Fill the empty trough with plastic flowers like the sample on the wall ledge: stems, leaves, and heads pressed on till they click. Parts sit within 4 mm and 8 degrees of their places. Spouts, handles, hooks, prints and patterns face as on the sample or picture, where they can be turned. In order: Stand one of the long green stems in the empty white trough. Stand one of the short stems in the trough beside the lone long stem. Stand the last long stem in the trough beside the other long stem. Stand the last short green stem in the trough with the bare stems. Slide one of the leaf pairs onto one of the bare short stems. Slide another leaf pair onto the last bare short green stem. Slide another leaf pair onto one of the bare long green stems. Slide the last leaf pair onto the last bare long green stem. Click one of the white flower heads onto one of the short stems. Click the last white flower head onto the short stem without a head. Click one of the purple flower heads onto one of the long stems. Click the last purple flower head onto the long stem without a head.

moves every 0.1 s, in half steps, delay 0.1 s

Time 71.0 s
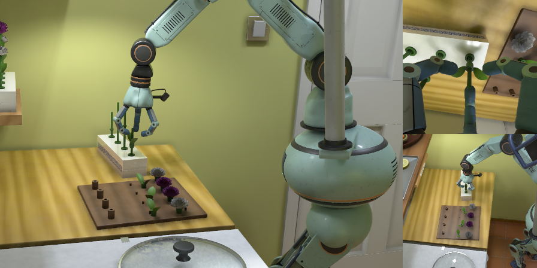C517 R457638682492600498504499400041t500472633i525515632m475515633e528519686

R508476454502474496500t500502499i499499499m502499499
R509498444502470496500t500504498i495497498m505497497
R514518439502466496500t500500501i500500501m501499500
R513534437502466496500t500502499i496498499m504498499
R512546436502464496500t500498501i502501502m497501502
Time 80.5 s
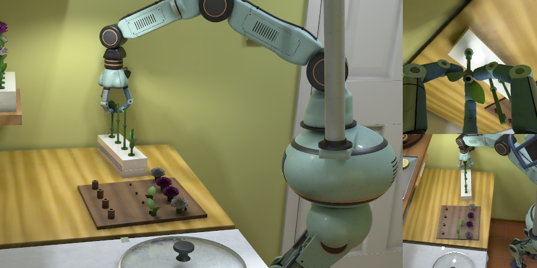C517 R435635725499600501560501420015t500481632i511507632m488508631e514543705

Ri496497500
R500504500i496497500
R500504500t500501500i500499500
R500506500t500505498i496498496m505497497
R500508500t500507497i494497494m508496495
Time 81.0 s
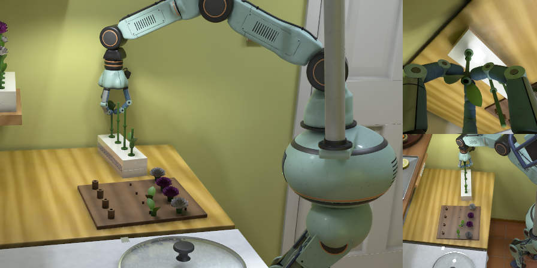C517 R435636725499600501560501420013t500481632i508505633m487508632e514543705

R500510500
R500512500t500505497i494496496m506496496
R500514500t500506497i493495496m507495496
R500518500t500506497i492494495m508495495
R500520500t500507497i491494494m509494494
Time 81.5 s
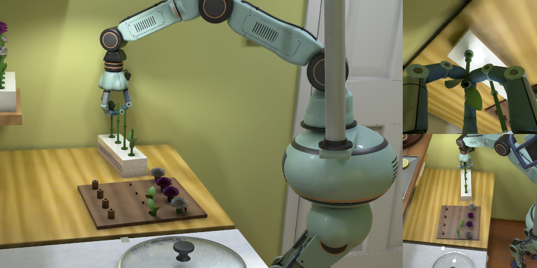C517 R435638725499600501560501420006t500485630i506504629m490506630e514544705

Rt500508496i491494493m510493493
Rt500506496i492497493m509494493
Rt500507497i491496493m510493493
Rt500501504i500502504m500499504
Rt500493504i511508504m490504504
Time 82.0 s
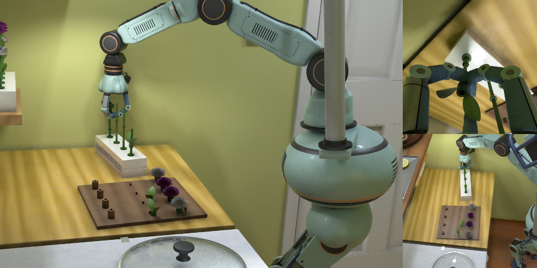C517 R435640725499600501560501420000t500489629i504500629m493505630e513545705

Rt500490503i514510503m489505502
R500502500t500492500
Rt500496500
hold
hold
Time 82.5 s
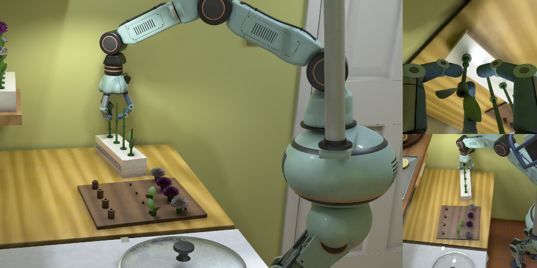C517 R435640725499600501560501420025t500479633i517510633m482510633e513545705

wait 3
R500500500500510500500
R499500498498520501500
R496500498497526499500
R493500500496530500500
R492502498497532502500
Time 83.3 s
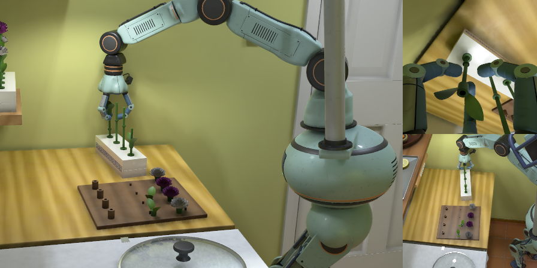C517 R434640724499600500550500413025t500479633i518511633m482510633e513546705

R491500496497534502500
R492498498496536500500
R493498500496536500500
R497494499496536500500
R500488500497536502500
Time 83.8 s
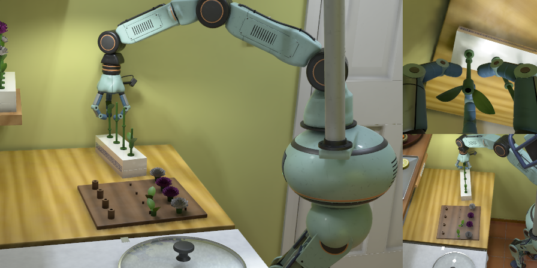C517 R432640724498600496518497402025t500479633i518511633m482510633e512548706

R500482500498534501500
R500482500497530499500
R500488500496526500500
R501492502497522502500
R501494502498514501500
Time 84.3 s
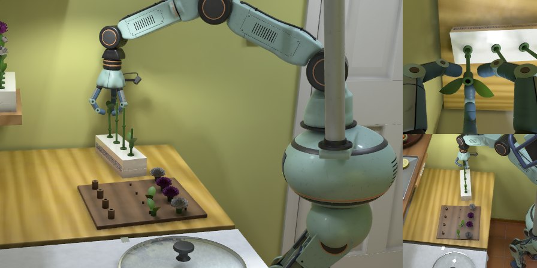C517 R432636724495600494488494401025t500479633i518511633m482510633e514545707

hold
hold
hold
R500498500498498501500t500506500i495497500m504498500
R500496500497498502500
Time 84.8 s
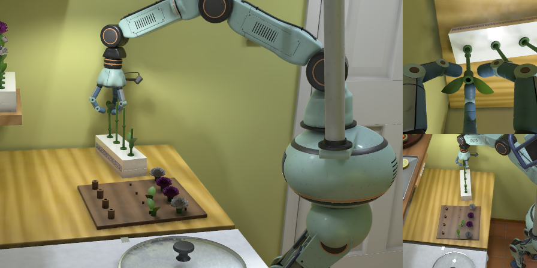C517 R432636724495600493482492402025t500479633i518510633m482510633e514544707

R500498500497498502500t500505500i495497500m504497500
R500500500t500499500i495497500m504497500
Ri495497499m504497500
Ri499499499m505498500
Rt500503498i496498497m503499498
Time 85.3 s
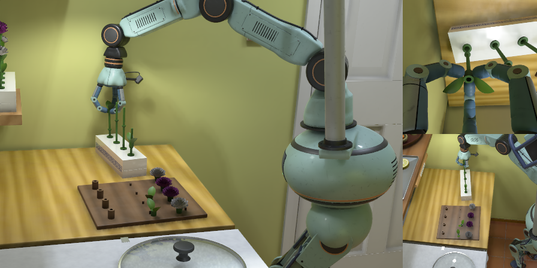C517 R432635724494599491483490402013t500482633i511506634m488506633e515544708

Rt500508495i491495493m508496493
R500500500507500496500t500511493i485492489m513493489
R502500499514500492500t500511493i485492488m514492488
R502500499515500489500t500508495i489494491m511494491
R503502501515500489500t500506497i491495493m509495494
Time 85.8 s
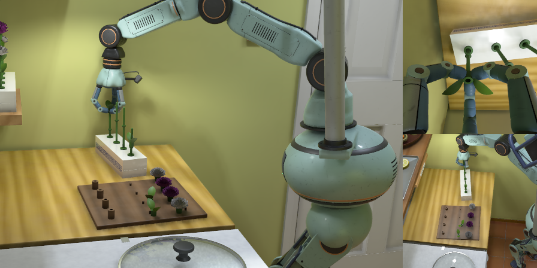C517 R432636724497600498483497401008t500486631i509505632m490506631e514545706

R503506501
R502510499
R502514499t500507496i489495492m510495492
R500516500t500508495i488494491m511494491
R501516502t500509495i487493490m513493491
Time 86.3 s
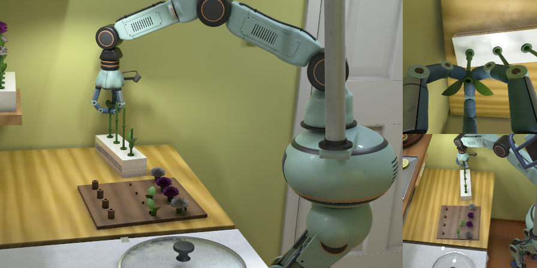C517 R433636724501600503483503401008t500485631i509505631m490506630e512547704

Rm511494494
Ri488493492
hold
Ri487493491m511493494
R500512500498500504500t500509495i487492490m512493493
R501512502495502507500
R503512501492502509500t500510495
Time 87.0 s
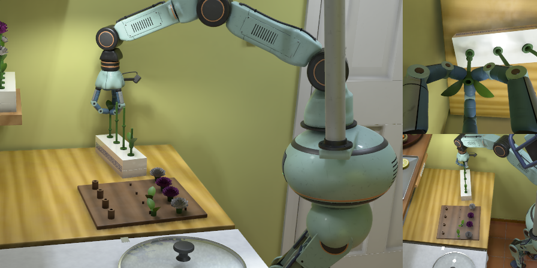C517 R432637724499600503483502401007t500486630i508505630m491505629e513546704

R503514501491500508500
R502518499
R500520500
R500520500
hold
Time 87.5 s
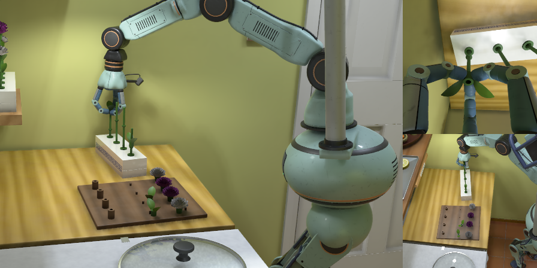C517 R432637724494600498483497402007t500486630i508506630m491506629e514543706

hold
hold
R502520499498498501500
R502528499498496501500m511493494
R502532499499494498500
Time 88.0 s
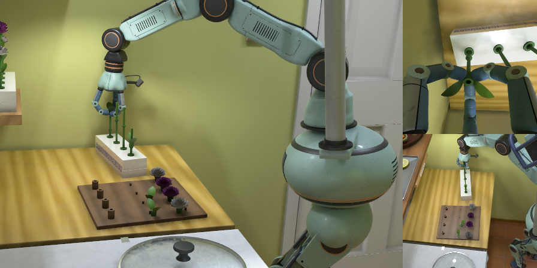C517 R432638724493600498484496401007t500486630i508506630m491506629e514543706

R502532499499492498500
R502532499498490501500
R502532499498490501500
R500532500500490500500
R500532500500488500500
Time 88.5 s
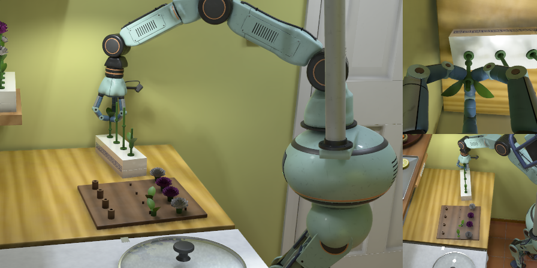C517 R432643724493600497492496400007t500486630i508506630m491506629e514545706

R502532499499490498500t500509495m510494495
R502534499499492498500
R502534499
R502532499
R502532499
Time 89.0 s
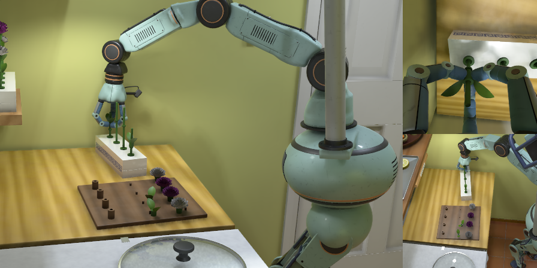C517 R432648724493600497499496400007t500486630i508505630m491506629e512548707

R502530499
R502524499
Rm512493492
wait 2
R500510500t500505498i493496496m507496497
R500500500t500500501i499500500m501500500
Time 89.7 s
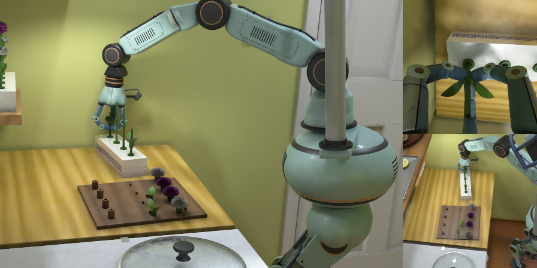C517 R432650724493600497499497400007t500486630i508505630m491506629e512549707

R500500500t500498500i501501500m499501500
R500502500498498501500t500496500i503502500m497502500
Rt500490501i512506500m489506501
R500500500t500485502i517509501m484509503
Rt500491501i512506501m482510503
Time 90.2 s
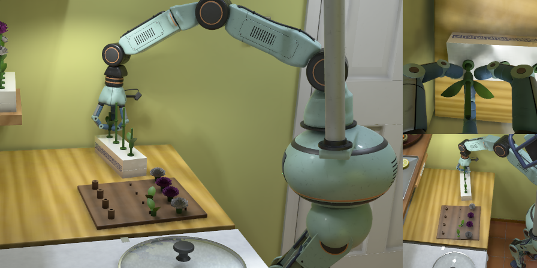C517 R433650724493600496500496400022t500478631i516510631m486508629e512549707

Rt500497501m485509504
R500500500500502500500i501501501m496502502
R503496498500510500500i500500501m503499501
R507488496500518500500m505497500
R505474497
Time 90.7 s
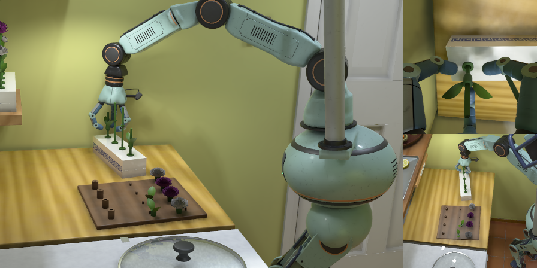C517 R433649723493600496495496400042t500472633i525514632m473516633e512548707

R501458497500504500500
R500436500
R502418499
R508416491
R515422478501502497500
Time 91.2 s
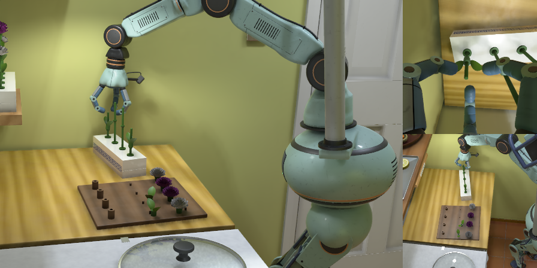C517 R434633723492600496491496401040t500472633i524514633m475514633e516540706

R528436461501506497500
R540452445499508498500
R549468428499510498500
R555484415501512497500
R555500411501512497500
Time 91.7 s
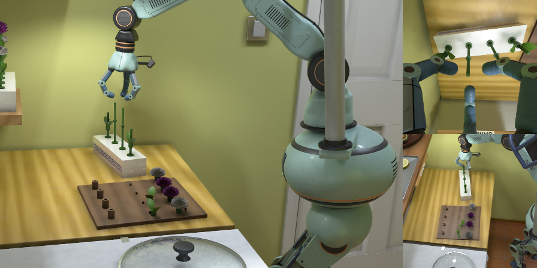C517 R444619708493600497484496401040t500472633i524514633m475514633e525524699

R553510407500510496500
R550516407500510496500
R548522406501512497500
R543528406501512497500
R540532408498512497500
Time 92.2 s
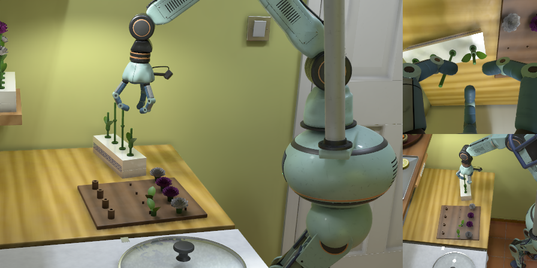C517 R458623682495600499473498404040t500472633i524514633m475514633e534514687

R539534406498512497500
R535536408501510497500
R532540406501510497500
R529542405499512498500
R527546406499512498500
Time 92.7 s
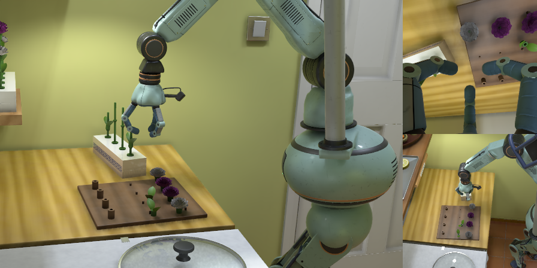C517 R468633656497600500462499407040t500472633i524514633m475514633e533515676

R523548406499510498500
R519548408499510498500
R518552411499510498500
R516552419499508498500
R511548431499506498500
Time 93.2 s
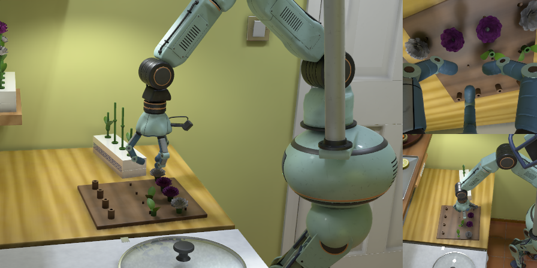C517 R473647631499600500453500412040t500472633i524514633m475514633e529522662

R506540455500506500500
R504530475
R501516490
hold
hold
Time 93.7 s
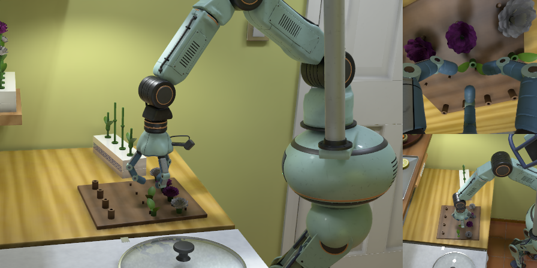C517 R475655622499600500450500413040t500472633i524514633m475514633e526530654

hold
R499514498
R499530498500502500500
R499538498
R500540500t500505500i496497500m504498500
R498534501500504500500
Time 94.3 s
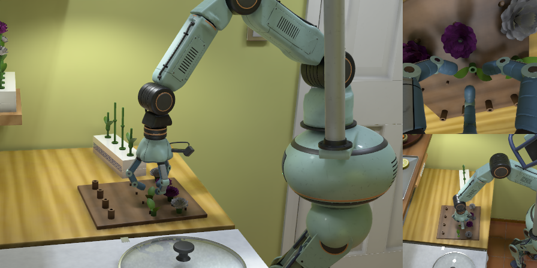C517 R475660622499600500449500414040t500472633i524514633m475514633e524533653

R495524499500508500500t500504500i496497500m504498500
R494518497500512500500t500503500i495498500m504497500
R494516497500516500500t500503500i495498500m504497500
R495508499t500503500i495498500m504497500
Rt500503500i496497500m504498500
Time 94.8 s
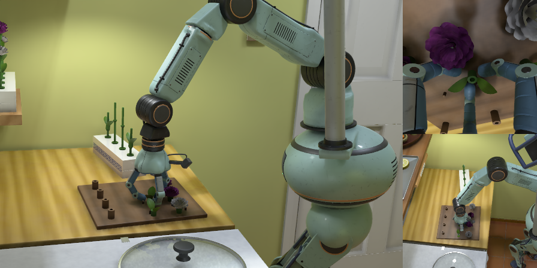C517 R473667621500600500442500419026t500478633i518510633m481511633e521539651

R500500500t500504500i496497500m505498500
Rt500504500i496497500m505498500
Rt500504500i495497500m504498500
Rt500505500i495498500m504497500
Rt500505500i495497500m504497500
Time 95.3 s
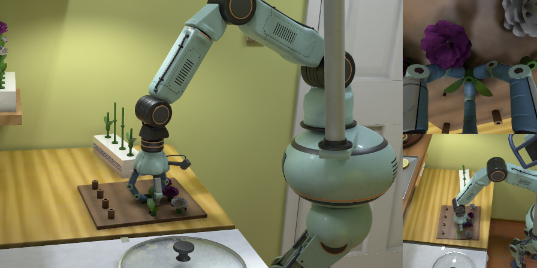C517 R473668621500600500441500419013t500484633i512507633m488507633e521539651

Rt500502498i496498497m504497497
Rt500506494i491494491m510495492
Rt500510491i486492486m514492487
R500496500
R500486500i487492489m512492490
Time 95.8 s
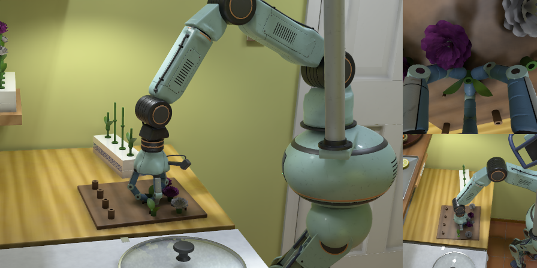C517 R473668621500600500441500419008t500486632i510505632m490506631e521539651

R498472504
R495456515498498501500
R487442530498494501500t500509494
R480434550500490500500
R475434565500486500500
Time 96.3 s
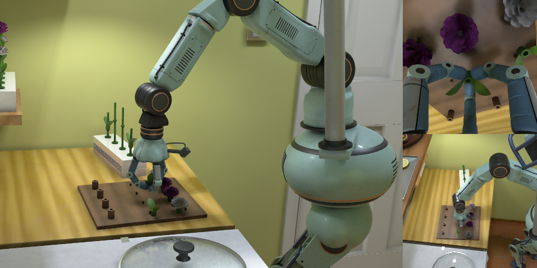C517 R472658624499600499443499418008t500486632i509505632m490506631e523532655

R470438572501484502500
R468440578499484503500
R469444582499484503500
R466450582501484502500
R465450584501482502500
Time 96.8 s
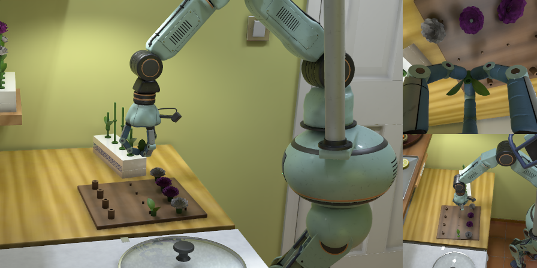C517 R464641645497600498455497411007t500486632i509505632m491506631e527522669

R467454583501482502500
R465456584499482503500
R466458586499482503500
R464458587501482502500
R465460589501482502500
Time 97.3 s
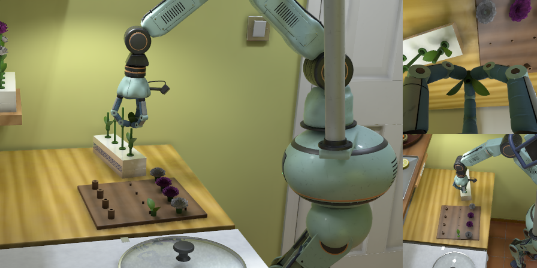C517 R454628668495600497471496404007t500486632i509505632m490506631e529518681

R465464589501482502500
R464466590500482504500
R464470590500480504500
R465472589502482503500
R468480581501484502500
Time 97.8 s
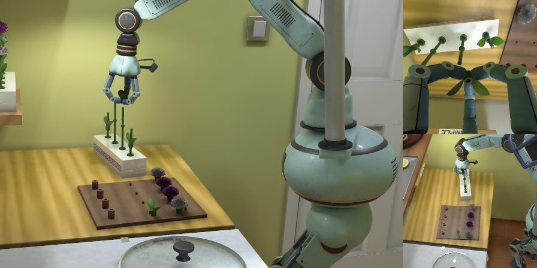C517 R445618693493600496489496401007t500486632i509505632m490506631e528520691

R474492563501486502500
R483504542501490502500
R491510524
R497508511501498502500
hold
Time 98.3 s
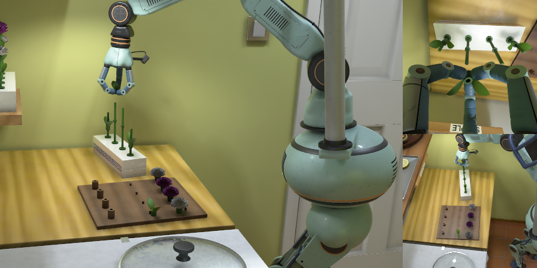C517 R439616709493600496500496400007t500486632i509505632m490506631e524525698

hold
R499508498497494499500
R499518498493486500500t500510493i486492488
R500524500493484500500
R500524500494484501500
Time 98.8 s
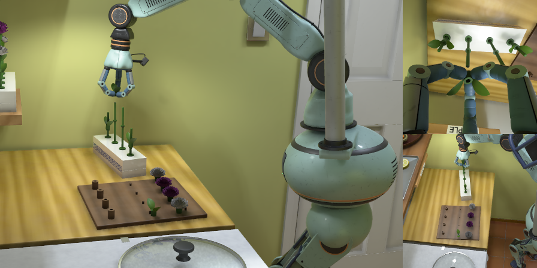C517 R439619709493600494506494400007t500486632i509505632m490506631e523526699

R499520498496490500500
R500518500
R500516500
R500514500
R500518500
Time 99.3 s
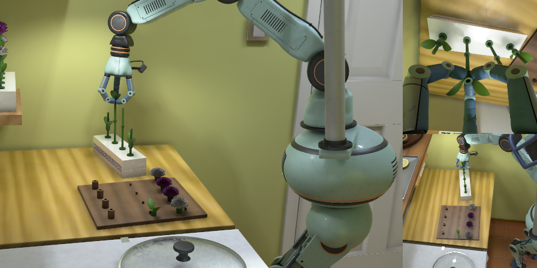C517 R438624709493599490514491401007t500487631i509505632m490506631e522529700

R500522500
hold
Rt500509496i488491490m511491493
hold
hold
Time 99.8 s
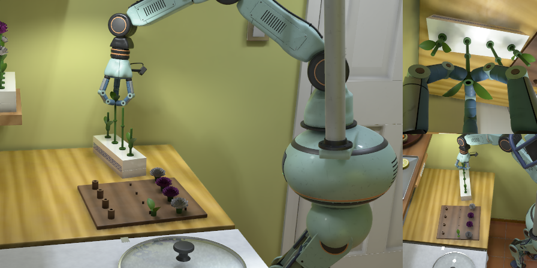C517 R438625709493599490514491401007t500487630i508505630m491506630e521530700

R500520500
R502526499500500500500
R502530499498500501500
R500530500
R500530500498498501500
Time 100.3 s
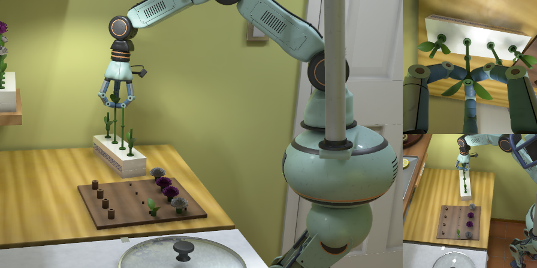C517 R438628709492599490514491401007t500486631i508505630m491506630e521530700

R500530500499498503500
R502528499
R502528499498500501500
R502530499498498501500
R500530500498498501500
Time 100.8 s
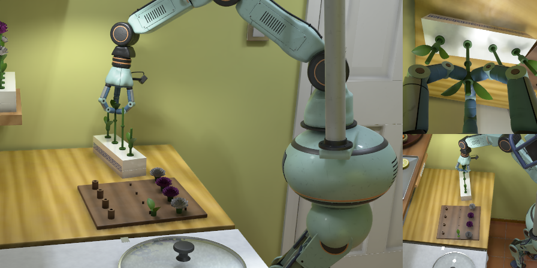C517 R438632709490599489515490402007t500486631i508505630m491506630e520531701

R500530500
R502530499t500510495m510490494
R502530499
R502528499
R502522499
